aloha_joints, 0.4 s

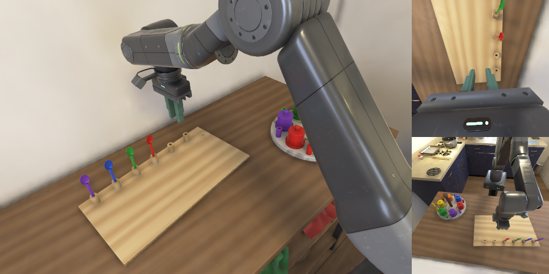R joints -13 50 53 -1 77 90, 697 82 193, 0 -1 -100, 97 24 -1, 24. Torso joints 503. Base. Camera 99 313 631, 68 -36 -64, -52 -85 -7
[-0.233, 0.877, 0.921, -0.009, 1.348, 1.568, 0.22, 0.503, 0.000, 0.000, 0.000]

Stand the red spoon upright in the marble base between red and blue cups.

[-0.323, 1.036, 0.693, 0.001, 1.411, 1.647, 0.22, 0.503, 0.000, 0.000, 0.000]
